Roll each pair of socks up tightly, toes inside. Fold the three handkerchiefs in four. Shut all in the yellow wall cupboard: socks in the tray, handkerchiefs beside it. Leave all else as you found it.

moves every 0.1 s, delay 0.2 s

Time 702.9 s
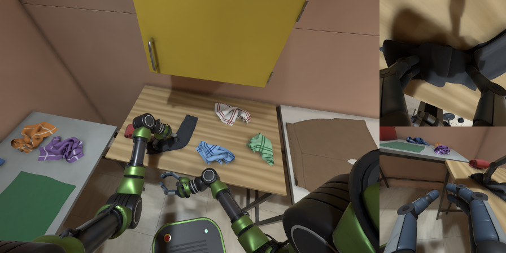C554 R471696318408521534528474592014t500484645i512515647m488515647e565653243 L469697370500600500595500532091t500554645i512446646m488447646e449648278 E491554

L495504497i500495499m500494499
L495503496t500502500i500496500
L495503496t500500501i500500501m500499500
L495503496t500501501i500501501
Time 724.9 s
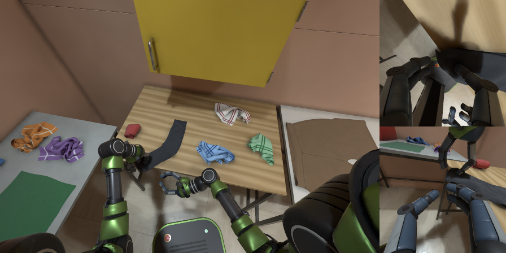C554 R471696318408521534528474592014t500484645i512515647m488515647e565653243 L438696338493600495580509559046t500532645i512469647m488469647e446655247 E491554

Lt500499500
hold
L499502498500500500500
L497501496504499495500
L494501494509497489500t500503500i500497500m500498500
L492500493512495484500
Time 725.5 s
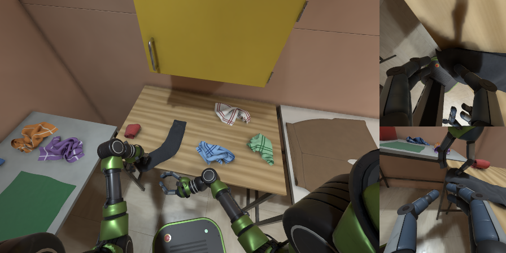C554 R471696318408521534528474592014t500484645i512515647m488515647e565653243 L438696337494600495580508559045t500531646i512469647m488469647e446655247 E491554

L491498493514495482500t500504500i500498500m500498500
L491497493515495482500
L492498494515495482500t500503500i500497500m500497500
L494501494515495484500
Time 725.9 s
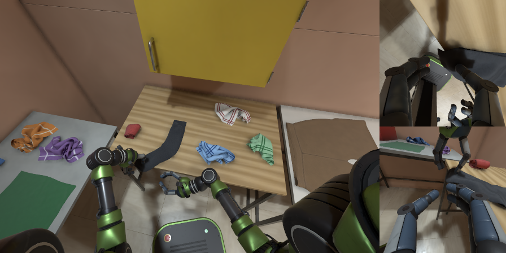C554 R471696318408521534528474592014t500484645i512515647m488515647e565653243 L436696336511599508577486563050t500534646i512467646m488467647e448655241 E491554

L496504496514495485500
L499507496514495486500i500499500
L499509497514495486500t500502500i500498500m500497500
L500510497514495486500
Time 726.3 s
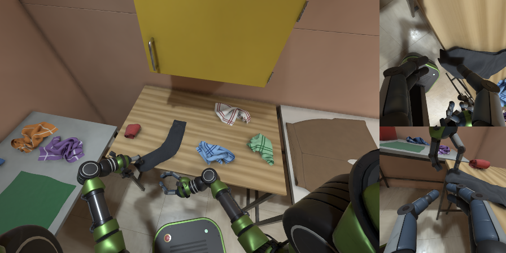C554 R471696318408521534528474592014t500484645i512515647m488515647e565653243 L434696335528593526568462562055t500537646i512465646m488465646e451655236 E491554

L500510497514496487500
L500510497514496487500
L500510497514496487500t500503500i500497500m500498500
L500510497513496486500m500498500
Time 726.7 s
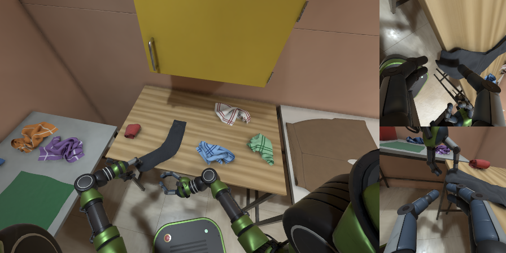C554 R471696318408521534528474592014t500484645i512515647m488515647e565653243 L434699334540582541558442558058t500538646i512463646m488463646e454654233 E491554

L500509498513496487500t500502500
L502507501511497489500
L505504504508497492500
L507502506506498495500
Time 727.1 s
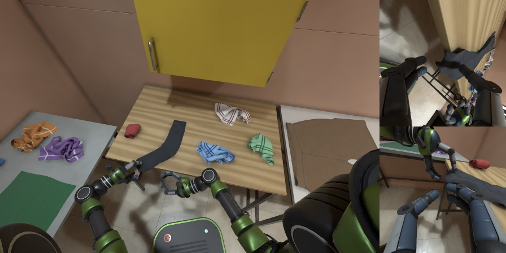C554 R471696318408521534528474592014t500484645i512515647m488515647e565653243 L435702334549567555545426550062t500540646i512461646m488461646e456654233 E491554

L508501507505499496500
L508501507505499496500
L507501507505499496500
L505501504504499497500
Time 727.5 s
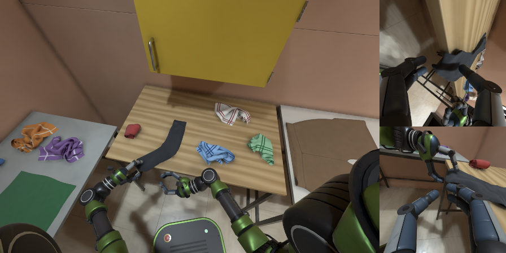C554 R471696318408521534528474592014t500484645i512515647m488515647e565653243 L437703336552560561539420545063t500540646i512461646m488461646e455654234 E491554

hold
hold
hold
L501499500
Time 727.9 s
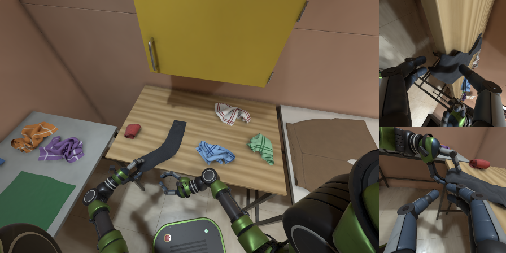C554 R471696318408521534528474592014t500484645i512515647m488515647e565653243 L438703338554556564536417542063t500540646i512461646m488461646e454655234 E491554

L502500502
L503500504
L503500506501500499500
L503499506
L504499506
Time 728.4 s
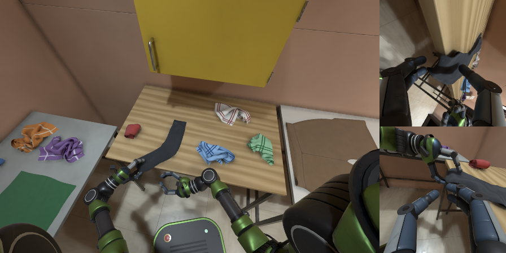C554 R471696318408521534528474592014t500484645i512515647m488515647e565653243 L439703339554555564536417542063t500540646i512461646m488461646e454655235 E491554

L504499506
L504500506
L503500506501500499500t500499500i500501500m500501500
L502499504t500497500i500502500m500502500
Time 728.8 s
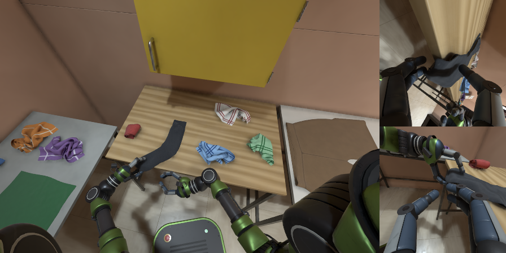C554 R471696318408521534528474592014t500484645i512515647m488515647e565653243 L440703341554554564535416542063t500540646i512461646m488461646e453655235 E491554

L500498500t500494499i500505500m500505500
L498496497500500500500t500499500i500501500m500501500
L497495495t500499500i500502500m500502500
L496495494
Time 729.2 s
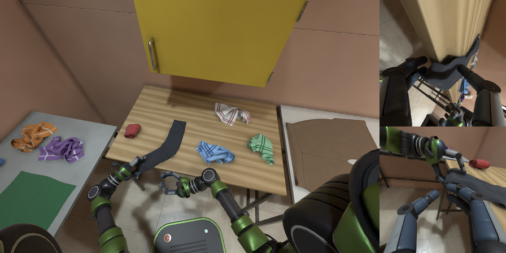C554 R471696318408521534528474592014t500484645i512515647m488515647e565653243 L440703343555554564535416541056t500537645i512463646m488464646e452655236 E491554

L496496494500500501500
L496496494
L496495494t500499500
L496495494t500496500i500503500m500503500
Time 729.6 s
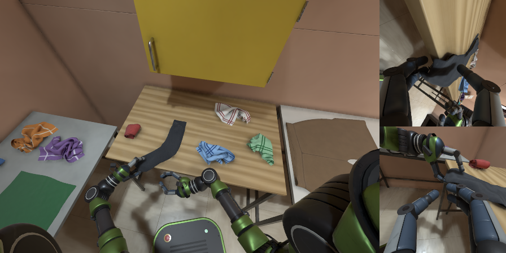C554 R471696318408521534528474592014t500484645i512515647m488515647e565653243 L439702341554554564535416541056t500537645i512464646m488464647e453655236 E491554

L496495495499500500500t500499500i500501500m500501500
L496495495t500496500i500503500m500503500
L496495495499501500500t500499500i500501500m500501500
L496495495500502500500t500496500i500503500m500503500
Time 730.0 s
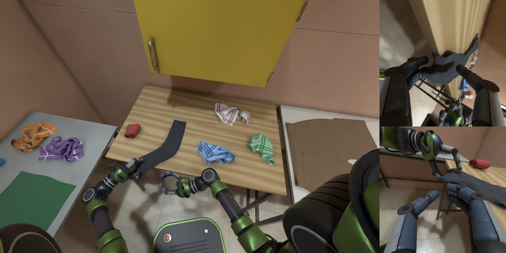C554 R471696318408521534528474592014t500484645i512515647m488515647e565653243 L437700339554555564535416542052t500535646i512465647m488466647e454655235 E491554

L497494496500504501500t500495500i500505500m500505500
L497494497500504501500
L496493497500505501500t500495500i500505500m500505500
L496493496500504500500t500496500i500505500m500505500
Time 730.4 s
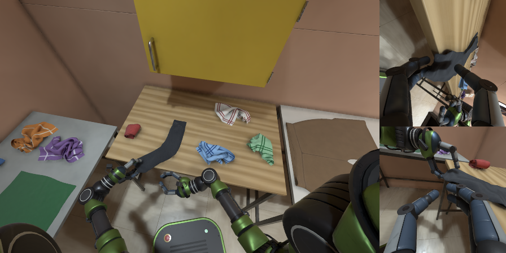C554 R471696318408521534528474592014t500484645i512515647m488515647e565653243 L436699338555555562537417541045t500531646i512469647m488469647e454655235 E491554

L496493496499504500500t500499500i500501500m500501500
L498494497499505500500t500496499i500503499m500503499
L500495499499506501500t500497500i500502500m500503500
L502496501499507501500t500495500i500505500m500505500
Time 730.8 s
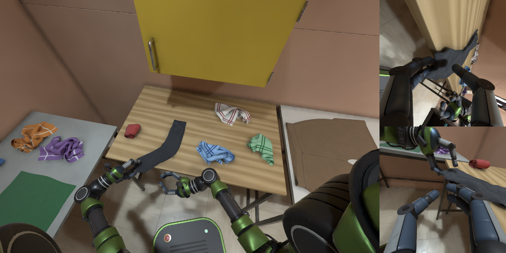C554 R471696318408521534528474592014t500484645i512515647m488515647e565653243 L435697337558556559539417540037t500527646i512473647m488473647e453655237 E491554

L503496501499508501500
L504496501499508501500t500495500i500504500m500505500
L504496501499508501500t500497500i500505500m500505500
L503496502499507501500t500499500i500501500m500501500
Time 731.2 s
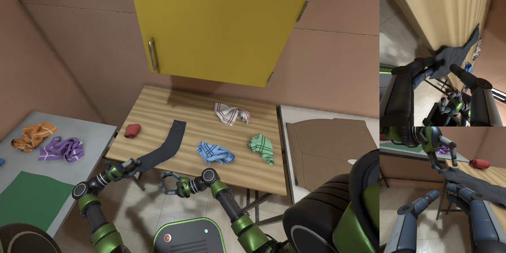C554 R471696318408521534528474592014t500484645i512515647m488515647e565653243 L435696337562557554543418537027t500522645i512477646m488478646e450655239 E491554

Lt500496498i500503499m500503499
Lt500499500i500501500m500501500
L501499499500501500500t500496499i500503499m500503499
Lt500495499i500504499m500505499
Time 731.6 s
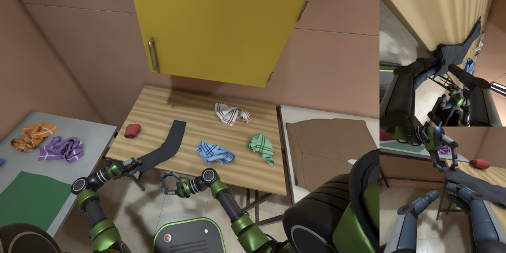C554 R471696318408521534528474592014t500484645i512515647m488515647e565653243 L436695337565558549546419535020t500518645i512480646m488481646e448655242 E491554

Lt500493498i500506499m500506499
Lt500503501i500500501m500499501
hold
Li500497501m500496501
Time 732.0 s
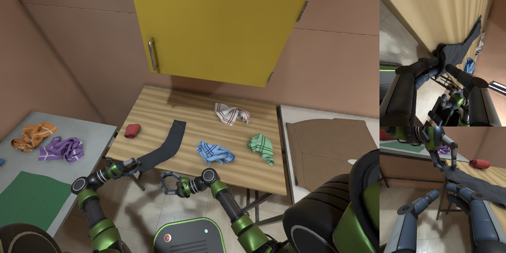C554 R471696318408521534528474592014t500484645i512515647m488515647e565653243 L436695337566558548546419535010t500513643i512485645m488486645e448655242 E491554

hold
hold
L501499500496500506500
L502500501492500512500
L503500502489500516500
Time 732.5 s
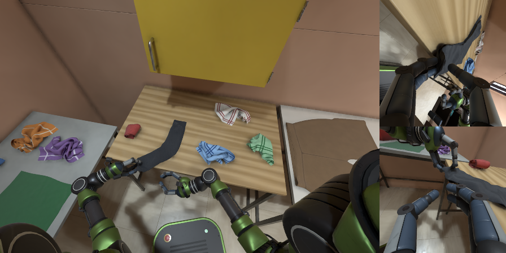C554 R471696318408521534528474592014t500484645i512515647m488515647e565653243 L436695337565558548546419535020t500519645i512482646m488482646e448655242 E491554

L504500502487500518500
L504499501487500518500t500497499i500502499m500503499
L504499501487500518500t500498500i500502500m500502500
L503500501487500518500t500497499i500502499m500502499
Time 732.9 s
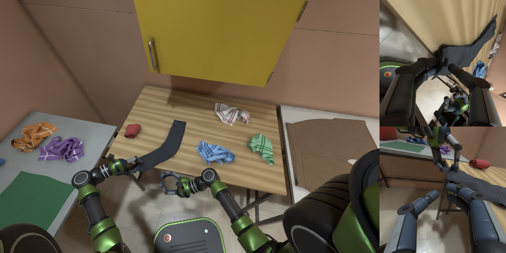C554 R471696318408521534528474592014t500484645i512515647m488515647e565653243 L437695338554574540560433544020t500519645i512482646m488482646e449655241 E491554

L503500502488500517500t500499501i500502501m500502501
Lt500499500i500501500m500501500
L500500500497500505500t500496499i500503499m500503499
L499501498501500500500t500491496i500507497m500507497
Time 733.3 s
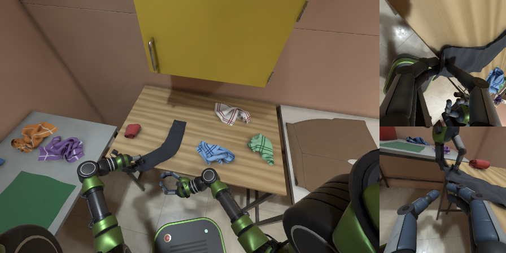C554 R471696318408521534528474592014t500484645i512515647m488515647e565653243 L438696338538588527571453553015t500516645i512484646m488484646e449655240 E491554

L498501498502500498500t500490496i500508497m500508497
L499501497502500497500i500506499
L499501498502500496500t500497499
L499501498503500496500t500498500i500502500m500502500
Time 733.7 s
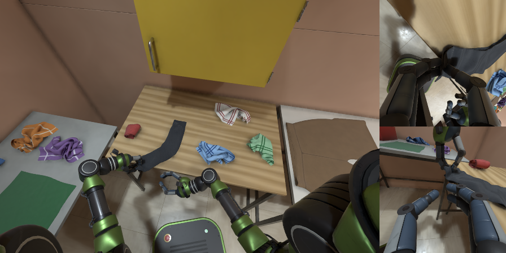C554 R471696318408521534528474592014t500484645i512515647m488515647e565653243 L437696338537589527572454553000t500507642i512491644m488491644e449655240 E491554

Li500503499m500502500
L499500498502500498500
Lt500497499m500503500
Li500503499
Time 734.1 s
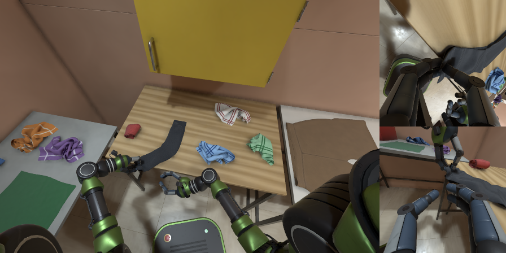C554 R471696318408521534528474592014t500484645i512515647m488515647e565653243 L437697338540587530570450552000t500507642i512491644m488492644e449655240 E491554

Li500504499
L501499500t500496499m500503499
hold
Li500504499m500503499
hold
Lm500504499
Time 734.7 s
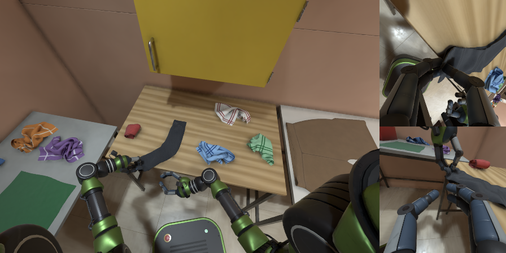C554 R471696318408521534528474592014t500484645i512515647m488515647e565653243 L437697338541586530569449551000t500506643i512492645m488493645e449655240 E491554

Lt500495498i500505498
L500499499
L501496499498500503500
L501493500495500507500
L502490501493500510500
L503488501492500511500
L503488501492500512500
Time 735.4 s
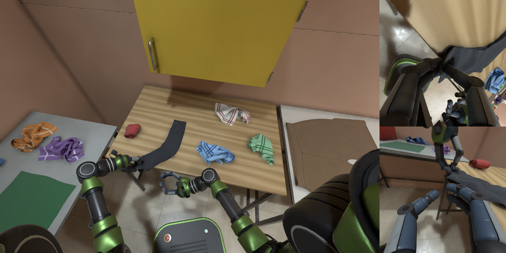C554 R471696318408521534528474592014t500484645i512515647m488515647e565653243 L437696338538588528571452552000t500506643i512492645m488493645e449655240 E491554

L504489501491500512500
L504491502491500513500
L505492503490500513500
L506492503490500514500
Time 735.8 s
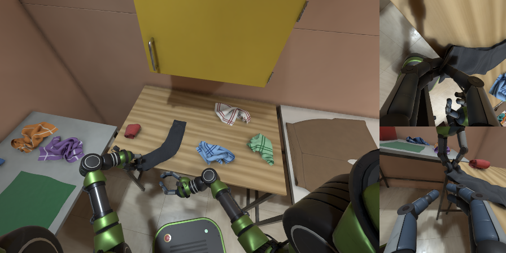C554 R471696318408521534528474592014t500484645i512515647m488515647e565653243 L438693338526595519576467556000t500506643i512492645m488493645e448655241 E491554

L507492504490500514500
L509493504490500515500
L509494505489500515500
L510496505489500516500
